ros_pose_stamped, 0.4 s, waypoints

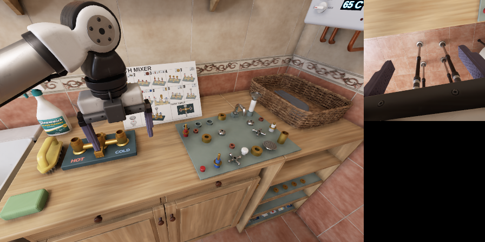R 555 -10 1149, 0 0 -100, 0 -100 0, 110. Base. Head -22 37. Camera 250 -32 1406, 74 -30 -61, -38 -93 0
pose: {position: {x: 0.5546, y: -0.0100, z: 1.1487}, orientation: {x: 1.000, y: 0.000, z: 0.000, w: 0.000}}
gripper: {position: 0.1100}
base: {forward: 0.0000, left: 0.0000, turn_left: 0.000}
head: {pan: -0.385, tilt: 0.651}

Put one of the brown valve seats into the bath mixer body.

pose: {position: {x: 0.5552, y: -0.0105, z: 1.1484}, orientation: {x: 1.000, y: 0.000, z: 0.000, w: 0.000}}
base: {forward: 0.0224, left: 0.0014, turn_left: -0.138}
